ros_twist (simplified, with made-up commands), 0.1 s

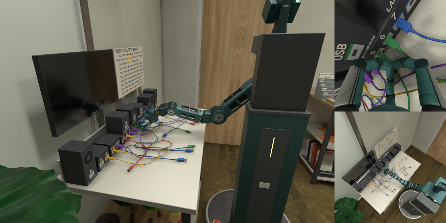R 4 692 30, 5 60 -80, 8 -80 -59, 1, tips 0 -6 134, 9 5 137, -9 5 137. Base. Camera -995 282 535, 91 22 -35, 23 -97 -1

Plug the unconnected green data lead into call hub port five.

twist: {linear: {x: -0.005, y: 0.011, z: -0.011}, angular: {x: 0.00, y: 0.00, z: 0.00}}
gripper: {position: 0.000}
thumb: {thumb_x: 0.000, thumb_y: 0.000, thumb_z: 0.000}
index: {index_x: 0.000, index_y: 0.000, index_z: 0.000}
middle: {middle_x: 0.000, middle_y: 0.000, middle_z: 0.000}
cmd_vel: {linear: {x: 0.000, y: 0.000}, angular: {z: 0.00}}
